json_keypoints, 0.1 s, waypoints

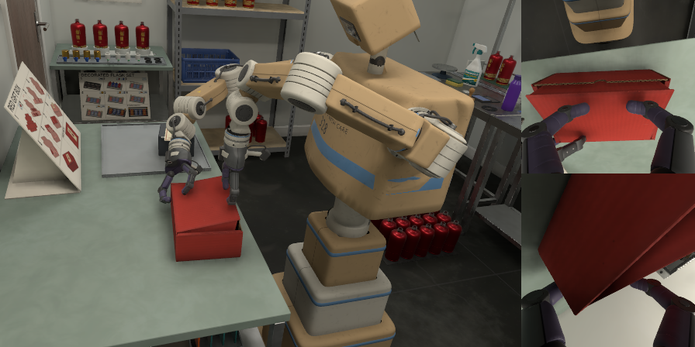R 500 -61 65, 18 85 -50, -56 50 66, 52, tips 0 -32 130, 0 36 131. L 382 17 112, 8 0 -100, 7 100 0, 49, tips 0 33 131, 0 -33 131. Base. Camera 631 918 685, -30 -83 -47, -95 29 10
{"right": {"points": [479.1, -162.4, 124.8, 520.3, -78.8, 41.1, 480.1, -42.6, 88.4], "thumb": [0.0, -32.4, 129.9], "index": [0.0, 36.1, 131.4]}, "left": {"points": [371.9, 17.8, 231.3, 384.2, 51.5, 111.8, 379.2, -16.9, 111.6], "thumb": [0.0, 32.6, 131.4], "index": [0.0, -32.6, 130.6]}, "base": [0.0, 0.0, 0.000]}

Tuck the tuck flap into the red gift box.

{"right": {"points": [480.1, -163.3, 123.0, 517.8, -77.6, 42.2, 484.4, -47.0, 81.2], "thumb": [0.0, -32.5, 129.7], "index": [0.0, 24.0, 129.4]}, "left": {"points": [371.8, 17.9, 197.2, 383.4, 51.7, 77.6, 379.8, -16.7, 77.6], "thumb": [0.0, 32.8, 130.4], "index": [0.0, -32.3, 130.6]}, "base": [0.0, 0.3, -0.001]}
